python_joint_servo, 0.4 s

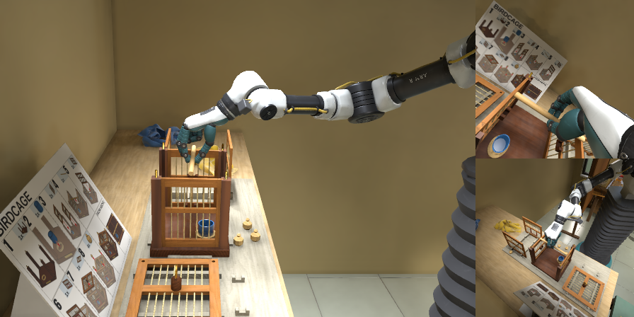R joints 9 58 85 35 -53 33, 487 -626 231, 16 -7 -98, 85 -50 18, 7, tips 16 36 124, 23 58 125, 7 58 124, -10 43 56, -22 41 51. Torso joints 446. Base. Camera 1011 296 621, -55 -76 -34, -82 57 5
arm.servo_j([0.149, 1.015, 1.475, 0.616, -0.927, 0.570])
arm.gripper.move(0.007)
arm.move_thumb(0.016, 0.036, 0.124)
arm.move_index(0.023, 0.058, 0.125)
arm.move_middle(0.007, 0.058, 0.124)
arm.move_ring(-0.010, 0.043, 0.056)
arm.move_little(-0.022, 0.041, 0.051)
torso.move(0.446)
base.move(0.000, 0.000, 0.000)

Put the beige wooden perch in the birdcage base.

arm.servo_j([0.148, 0.994, 1.462, 0.599, -0.914, 0.563])
arm.gripper.move(0.000)
arm.move_thumb(0.017, 0.049, 0.118)
arm.move_index(0.022, 0.051, 0.122)
arm.move_middle(0.006, 0.052, 0.121)
